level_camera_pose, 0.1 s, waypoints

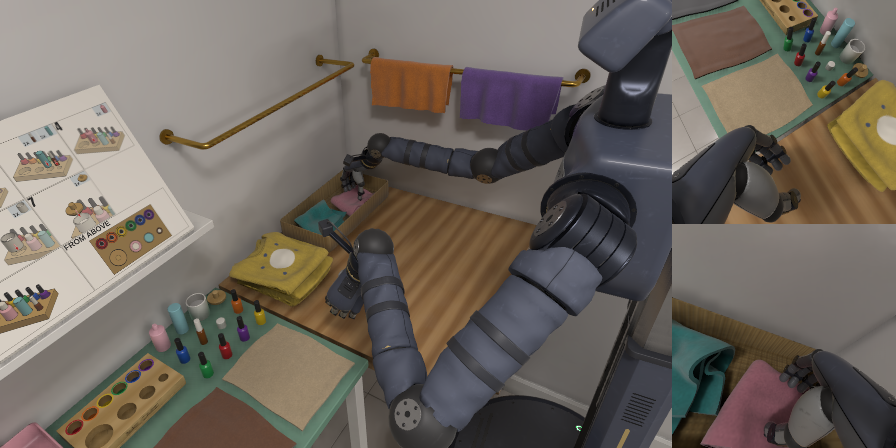R -8 804 1313, -7 100 -5, -58 0 82, 54, tips 15 12 125, 21 82 125, 4 82 125, -13 82 121, -28 84 109. L -39 727 773, 6 68 73, 62 -60 51, 32, tips 15 -23 124, 21 -70 125, 4 -70 125, -13 -70 122, -28 -73 109. Base. Camera 858, -5 58 82, 100 8 0
R498701578493600495442500582054t500500500i500500500m500500500r500500500l500500500 L490682443506568573562440551032t500500500i500500500m500500500r500500500l500500500 B500500500

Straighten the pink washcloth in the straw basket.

R498706578493600495442500582054 Lm500499500
